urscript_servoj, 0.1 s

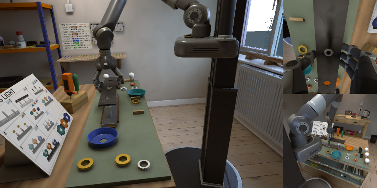R joints 14 50 40 113 -66 44 32, 523 158 150, 0 0 -100, 95 32 0, 72, tips 0 -53 176, 30 43 178, 0 43 178, -30 43 178. Torso joints 889. Base. Camera 123 1091 476, 21 -91 -35, -98 -21 -3
servoj([0.2530, 0.8746, 0.7007, 1.9805, -1.1454, 0.7603, 0.5590])
rq_move(134)
set_thumb([0.000, -0.053, 0.176])
set_index([0.030, 0.043, 0.178])
set_middle([0.000, 0.043, 0.178])
set_ring([-0.030, 0.043, 0.178])
set_torso([0.889])
set_base([0.000, 0.000, 0.0000])

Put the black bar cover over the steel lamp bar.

servoj([0.2438, 0.8882, 0.6880, 1.9755, -1.1533, 0.7482, 0.5698])
rq_move(159)
set_thumb([0.000, -0.029, 0.173])
set_index([0.030, 0.029, 0.176])
set_middle([0.000, 0.029, 0.176])
set_ring([-0.030, 0.029, 0.176])
set_base([0.000, 0.000, 0.0006])
